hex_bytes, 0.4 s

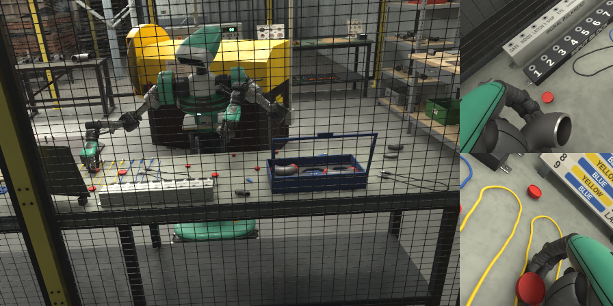R -722 789 1717, 0 100 0, -10 0 -100, 38, tips 15 19 124, 24 71 126, 7 72 126, -10 40 66, -21 39 60. L -57 625 1711, -20 96 21, 27 -15 95, 34, tips 13 -22 124, 22 -71 125, 6 -72 126, -10 -43 56, -22 -42 51. Base. Camera 809, -2 40 92, 100 6 0

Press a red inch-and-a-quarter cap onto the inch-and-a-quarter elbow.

8008017EA800800800C8080D8C37D97F47A57E57FD7AD7E48008007DA80C8007D79ED6C18DC661B955FFCD983161A7417E890F7B07FC8F779C800800800800800800800800800
